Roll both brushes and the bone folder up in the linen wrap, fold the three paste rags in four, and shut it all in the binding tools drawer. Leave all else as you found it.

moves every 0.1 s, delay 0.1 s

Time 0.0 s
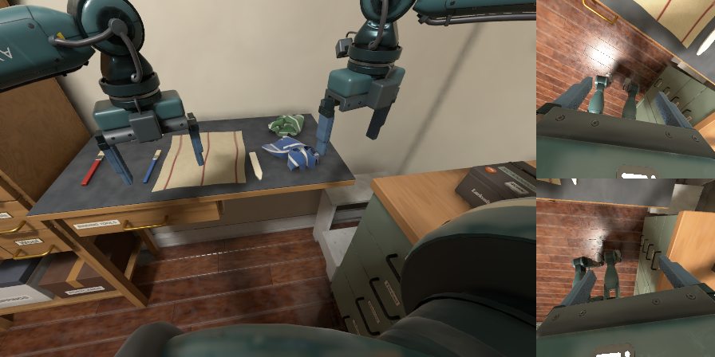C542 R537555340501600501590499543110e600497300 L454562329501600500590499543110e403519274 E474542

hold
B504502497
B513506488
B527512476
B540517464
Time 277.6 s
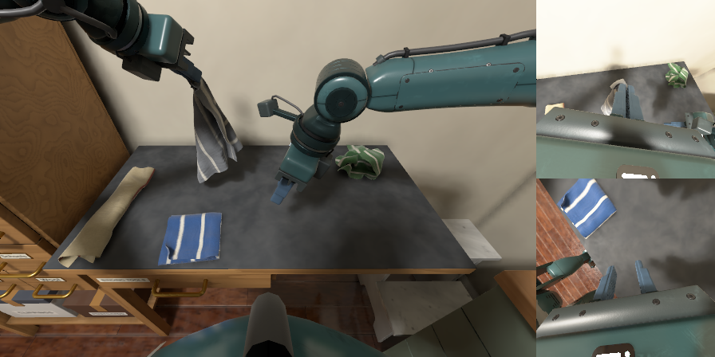C543 R505576328468594512534500594034e593513300 L468529357531562572592500461003e385512283 E500542

L507483485503503499500
L503494494
L500500500500500500500
hold
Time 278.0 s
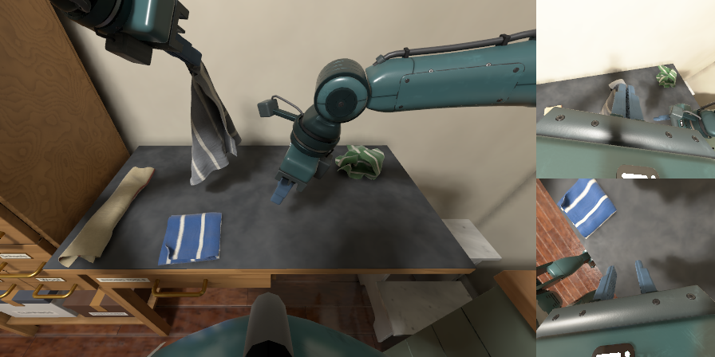C543 R505576328468594512534500594034e593513300 L471522350535558574590500457003e385510281 E500542

hold
hold
hold
hold
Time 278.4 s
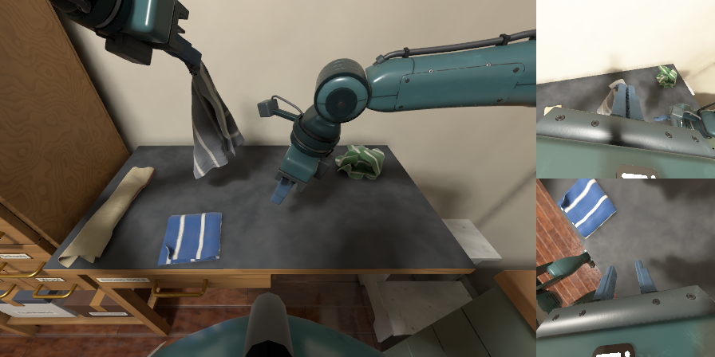C543 R505576328468594512534500594034e593513300 L470522350534558574591500458003e385510281 E500542

hold
hold
hold
hold
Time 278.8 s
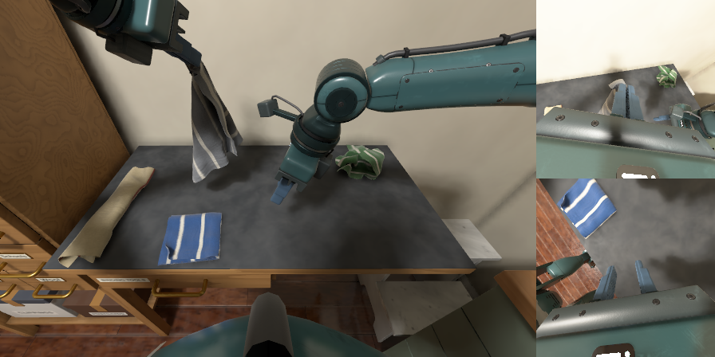C543 R505576328468594512534500594034e593513300 L470522350534558574591500458003e385510281 E500542

hold
hold
hold
hold
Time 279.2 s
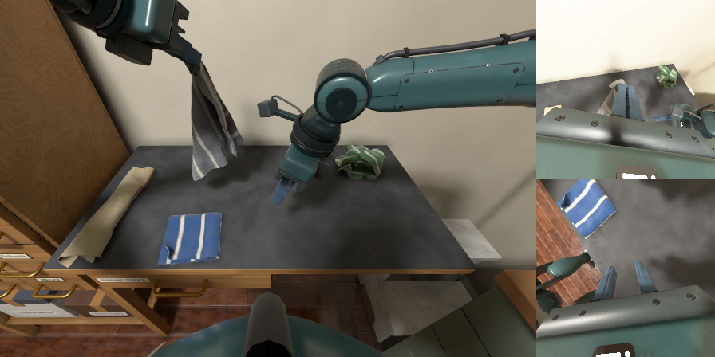C543 R505576328468594512534500594034e593513300 L470522350534558574591500458003e385510281 E500542

hold
hold
hold
hold
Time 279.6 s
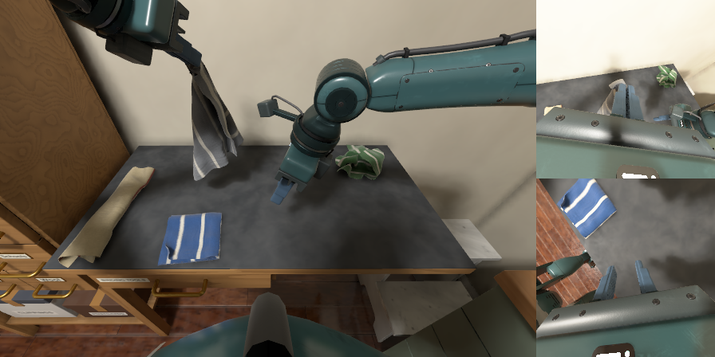C543 R505576328468594512534500594034e593513300 L471522350534558574591500458003e385510281 E500542

hold
hold
R500491507501498507497
R500482514503497514500
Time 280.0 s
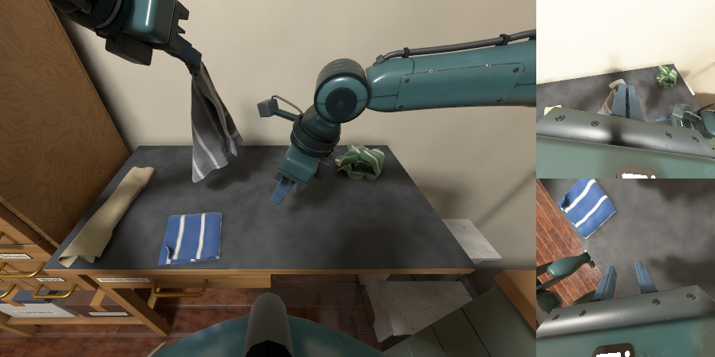C543 R505576328468594512534500594034e593513300 L470522350534558574591500458003e385510281 E500542

R501478517504497518500
R500477517504496518500
R499477517504496518500
R499477516504496517500
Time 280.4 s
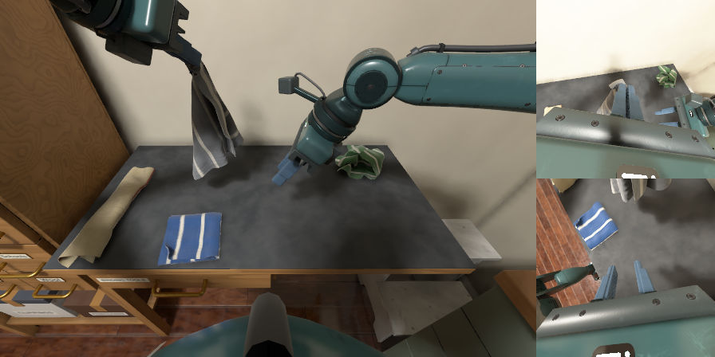C543 R505567334447584514529502596031e602519297 L470522350534558574591500458003e385510281 E500542

R500477516504497517500
R501477516504496518500e511516494
R501476517504496518500
R500476516504496518500
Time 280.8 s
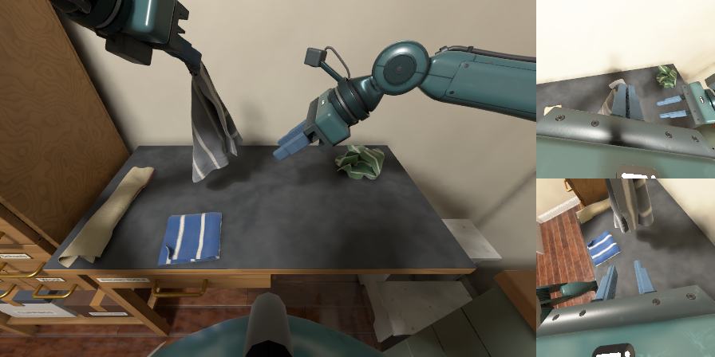C543 R506557341428567515523503597031e608527293 L470522350534558574591500458003e385510281 E500542

R500476516504497518500
R501476516504497517500
R502476516504496517500
R502477515504496517500
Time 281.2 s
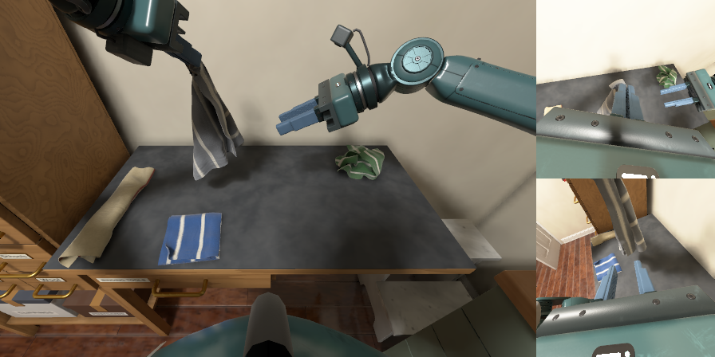C543 R506547348412546515518502598031e611535293 L470522350534558574591500458003e385510281 E500542

R501486509503498511500
R500494503
hold
hold
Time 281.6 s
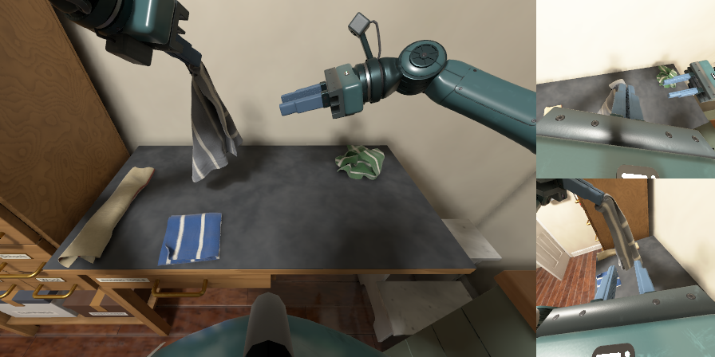C543 R507541352406531513514500599031e610541293 L470522350534558574591500458003e385510281 E500542

hold
hold
hold
hold
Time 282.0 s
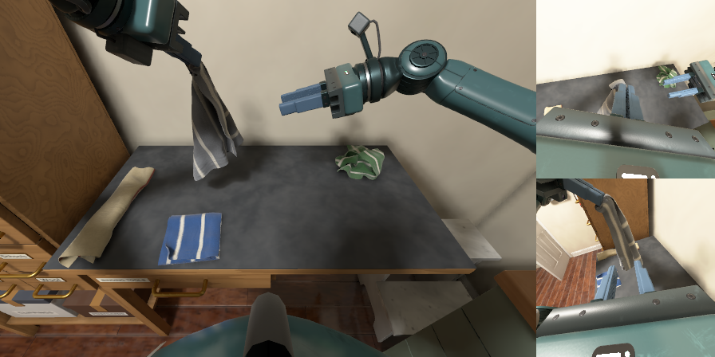C543 R507541351406531513514500599031e610541293 L470522350534558574591500458003e385510281 E500542

hold
hold
hold
hold
hold
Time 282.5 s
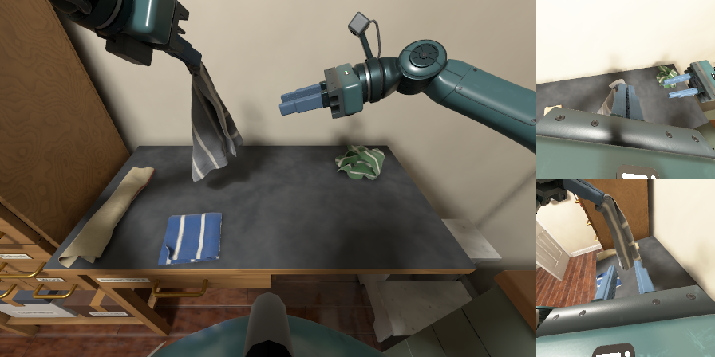C543 R507541351406531513514500599031e610541293 L470522350534558574591500458003e385510281 E500542

hold
hold
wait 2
Re497512502
Re495523503
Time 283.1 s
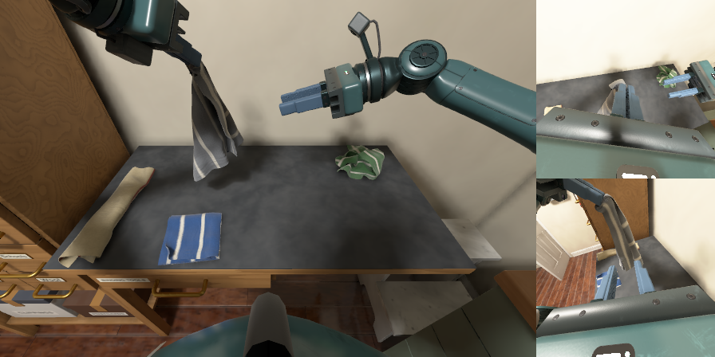C543 R507541351406531513514500599031e610541293 L470522350534558574591500458003e385510281 E500542

Re492529504 Le499498498
R500500501e490528504
Re487530504
Re486529504
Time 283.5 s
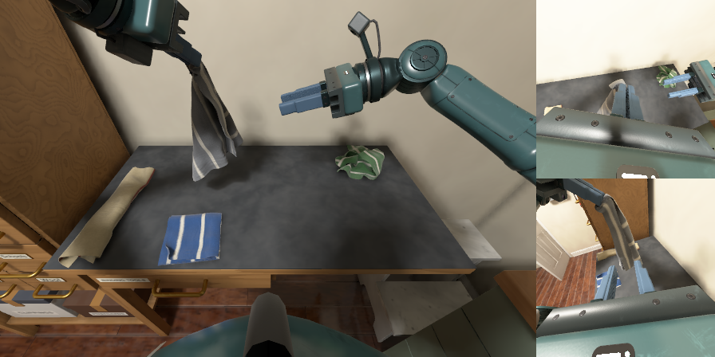C543 R507541352406531513514500599031e607552295 L470522350534558574591500458003e385510281 E500542

Re484529503
R500500500500500501500e482529503
Re479529503
Re475528504
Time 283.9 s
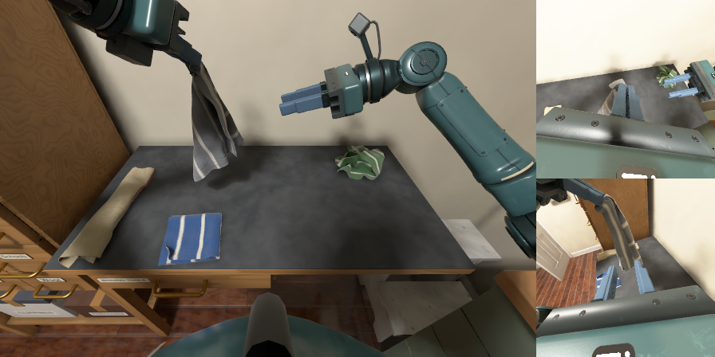C543 R507541352406531513514500599031e600564297 L470522350534558574591500458003e385509281 E500542

Re472526504
Re469525504
R499500500500502500497e470523502
R495501497502508499500e483519497
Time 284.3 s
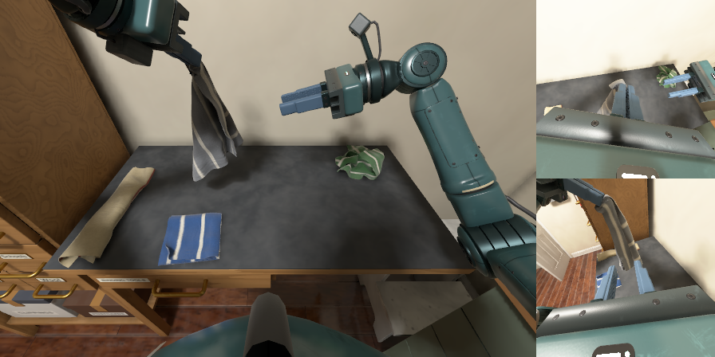C543 R507541352406531513514499599031e589575298 L470522350534558574591500458003e385510281 E500542

R490501494504514499497
R487501492506517500500
R487501491506517500500
R488501491506517500500
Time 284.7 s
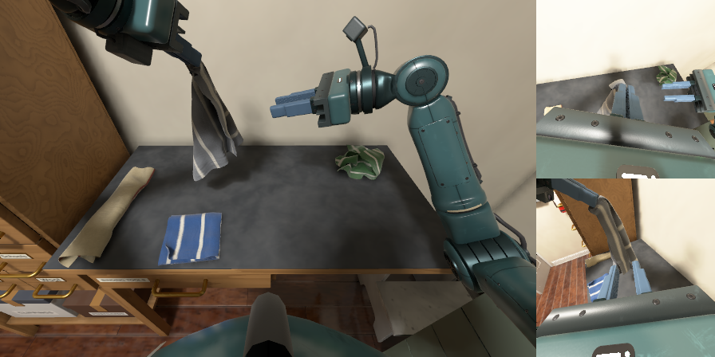C543 R502541349411530533533493594025e585582296 L470522350534558574591500458003e385510281 E500542

R488500491506517499500
R488500491506517499500
R488500491506517499500
R489501492506518500500
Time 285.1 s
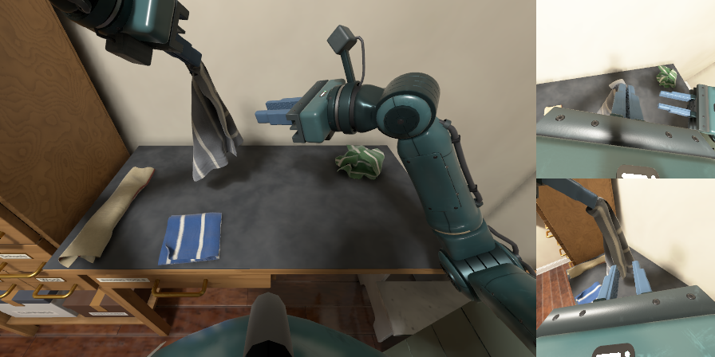C543 R497542345422527556555485583025e584585294 L470522350534558574591500458003e385509281 E500542

R489500491507518500500
R490500491507518500500
R490499491506517499500
R487498496506517499500
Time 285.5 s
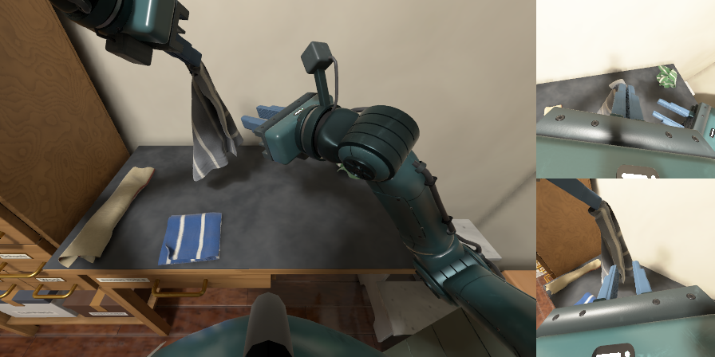C543 R493542341439520576573479565025e575589294 L471522350534558574591500458003e385509281 E500542

R485497501506518500500
R484497503506518500500
R484496503506518499500
R484496502506517499500
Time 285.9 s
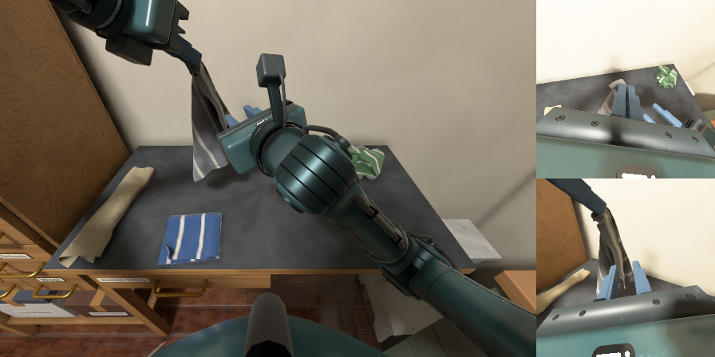C543 R486541341460514591587474542025e561589297 L470522350534558574591500458003e385509281 E500542

R484496501506517499500
R484496501506517499500
R484496501506516500500
R490498500504511500500
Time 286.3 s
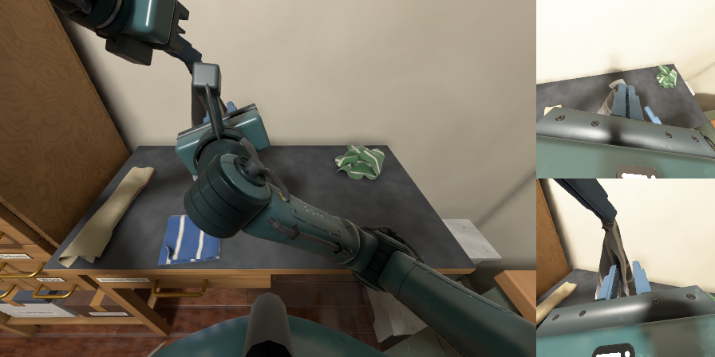C543 R479540342484506598594470517025e546586298 L470522350534558574591500458003e385509281 E500542

R497499500
hold
hold
L500500500
